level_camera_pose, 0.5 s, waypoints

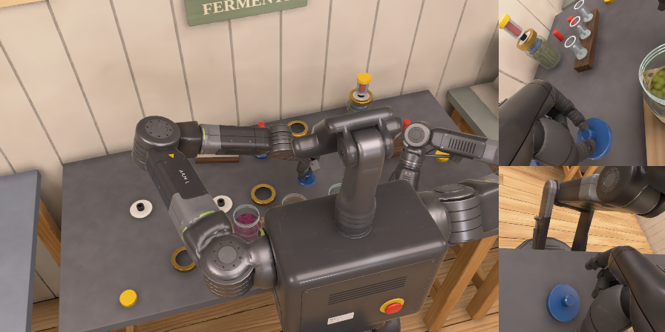R 367 1083 779, 0 100 0, -41 0 -91, 72, tips 15 -12 123, 15 106 124, 6 43 75, -10 40 66, -21 39 59. L 115 1027 878, -1 100 1, -71 0 -70, 4, tips 15 -31 124, 16 -56 126, 7 -44 65, -9 -41 58, -21 -41 53. Base. Camera 1134, -4 75 66, 100 5 0
R592771445500600500459500409072t500500500i500500500m500500500r500500500l500500500 L529757470499600501429500430004t500500500i500500500m500500500r500500500l500500500 B500500500

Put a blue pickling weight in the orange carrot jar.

R592771445499600500459500409072i500499500r500501500 L523734452500600500402500478000t501485496i502514495m500499497r499497498l500499498
